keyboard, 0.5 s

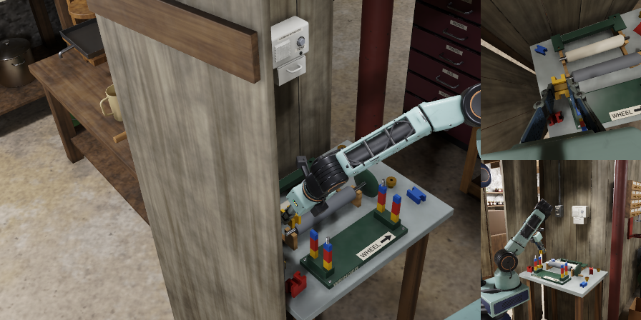R 43 1175 1123, -29 87 41, 82 0 57, 29. Base. Camera 2114, -5 65 75, 100 8 0

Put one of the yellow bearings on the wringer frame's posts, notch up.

> d66 r30 s51 q2 x29
